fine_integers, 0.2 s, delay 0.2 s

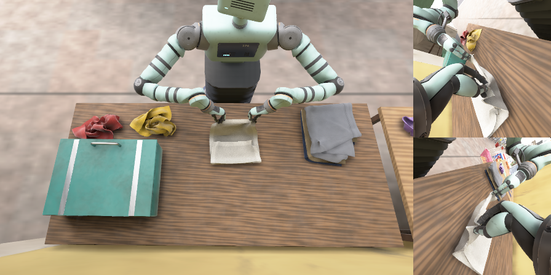R 425 -88 115, 25 0 -97, 0 100 0, 0, tips 12 32 105, 17 46 104, 3 44 106. L 423 90 115, 26 1 -97, 0 100 1, 0, tips 13 -43 102, 19 -52 105, 4 -32 101. Base. Camera 872 -132 1135, -33 -1 -94, -1 100 -1
42454,-8847,11516,-20,28871,4,43,1235,3207,10498,1678,4638,10373,334,4380,10605,42350,9010,11465,44,28793,94,0,1253,-4330,10195,1943,-5157,10507,420,-3177,10082,0,0,0

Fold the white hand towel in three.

42534,-8958,11360,-7,28858,-20,0,1737,6800,8361,1661,3035,9587,446,2922,9788,42326,9116,11312,34,28787,93,0,1732,-6930,8419,1637,-2957,9493,437,-2749,9829,5,8,-1
